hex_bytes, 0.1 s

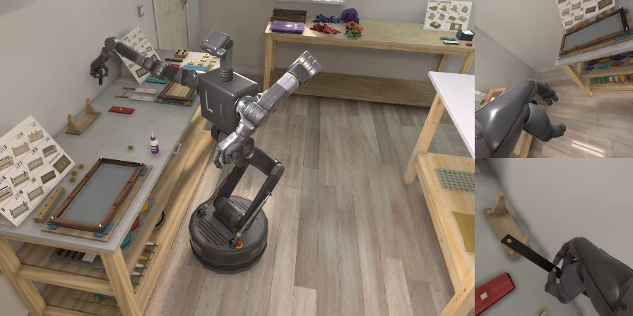R -801 926 1938, 0 100 -1, -96 0 -29, 6, tips 18 31 107, 18 60 109, 7 43 68, -10 37 60, -21 40 55. L -27 844 1048, 0 100 0, 92 0 40, 46, tips 15 -16 124, 24 -77 125, 6 -77 125, -10 -40 66, -22 -39 60. Base. Camera 1119, 1 62 79, 100 -1 0

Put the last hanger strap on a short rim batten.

8248007EA8017F4800FFF8008008008008008008008008008008008008008008007D97FD8107FD80980085580080080080080080080080080080080080080080080086291B884
